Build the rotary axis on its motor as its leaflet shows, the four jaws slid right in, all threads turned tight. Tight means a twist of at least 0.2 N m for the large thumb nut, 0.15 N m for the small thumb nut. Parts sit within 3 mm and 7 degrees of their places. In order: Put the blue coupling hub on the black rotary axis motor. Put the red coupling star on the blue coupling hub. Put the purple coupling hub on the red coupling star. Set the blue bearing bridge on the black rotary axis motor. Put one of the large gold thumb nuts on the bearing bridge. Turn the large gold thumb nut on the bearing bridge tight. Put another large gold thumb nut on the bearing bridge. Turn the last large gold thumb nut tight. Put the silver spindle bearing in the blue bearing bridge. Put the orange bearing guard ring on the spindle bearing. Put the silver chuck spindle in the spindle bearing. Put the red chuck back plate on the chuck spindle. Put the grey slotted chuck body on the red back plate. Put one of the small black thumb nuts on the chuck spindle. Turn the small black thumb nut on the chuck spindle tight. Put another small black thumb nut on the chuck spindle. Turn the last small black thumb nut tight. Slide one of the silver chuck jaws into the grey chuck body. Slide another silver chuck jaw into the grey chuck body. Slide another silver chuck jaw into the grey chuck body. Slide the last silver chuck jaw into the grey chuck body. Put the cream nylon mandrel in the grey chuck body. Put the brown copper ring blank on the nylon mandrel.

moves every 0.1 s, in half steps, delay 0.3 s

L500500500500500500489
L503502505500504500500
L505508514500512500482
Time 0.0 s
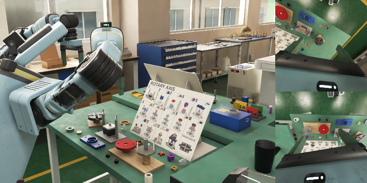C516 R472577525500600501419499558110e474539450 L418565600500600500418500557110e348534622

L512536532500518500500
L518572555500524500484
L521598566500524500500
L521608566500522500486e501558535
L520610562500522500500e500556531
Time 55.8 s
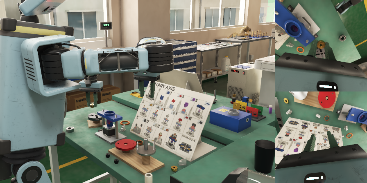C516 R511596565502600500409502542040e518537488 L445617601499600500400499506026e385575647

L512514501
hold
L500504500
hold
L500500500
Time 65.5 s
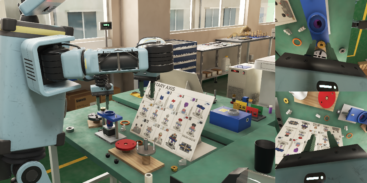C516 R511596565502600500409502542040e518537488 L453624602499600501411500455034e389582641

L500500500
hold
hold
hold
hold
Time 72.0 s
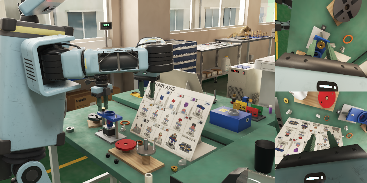C516 R511596565502600500409502542040e518537488 L453624602500600501552500586033e392566648

L500500500502392501500e498520493
L500500500501392498500
L500500500501392498500
L500500500500390500500
L500500500500390500500e497522489
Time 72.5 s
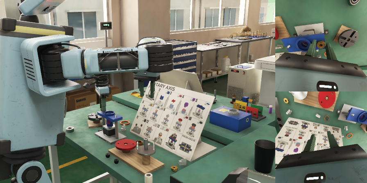C516 R511596565502600500409502542040e518537488 L453624602499600501455499589033e391572646

L502500501500392500500
L502500501501392498500
L500502500500392500500
L501500498500408500500
L500500500500450500500e500508494
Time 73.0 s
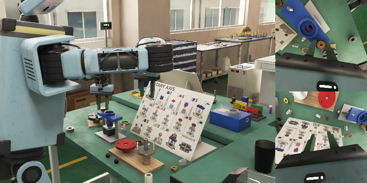C516 R511595565502600500409502542040e518537488 L453624602499600501400499499033e389580642

L500500500501484498500
hold
L500500500500500500486
L500500500
hold
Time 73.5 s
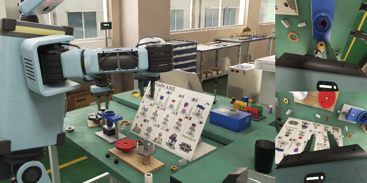C516 R511595565502600500409502542040e518537488 L453624602500600501414500448033e388583640

hold
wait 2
L502500501500546500500
L502500501500590500500
L500500500500608500500
L500500500500610500500e506468516
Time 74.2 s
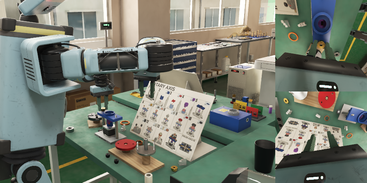C516 R511596565502600500409502542040e518537488 L453624602500600501412500452026e388583640

L500500500500610500500
L500500500502608501500
L500500500502608501500
L500500500500608500500
L500500500499608502500e507470510
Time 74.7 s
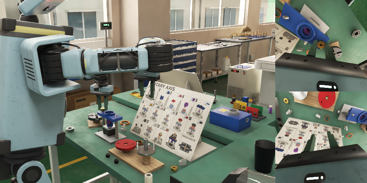C516 R511596565502600500409502542040e518537488 L453624602500600501417499555026e390575645

L500500500499608502500
L500500500500608500500
L499500502500610500500
L499500502500610500500
L499500502500608500500e507474506
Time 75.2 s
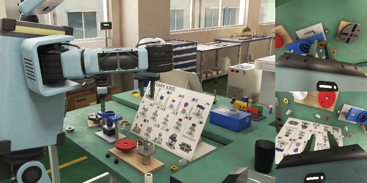C516 R511596565502600500409502542040e518537488 L453624602500600501492499600026e391569647

L499500502500608500500
L499500502500608500500
L499500502502608501500
L499502502502608501500
L499502502500608500500e508478502
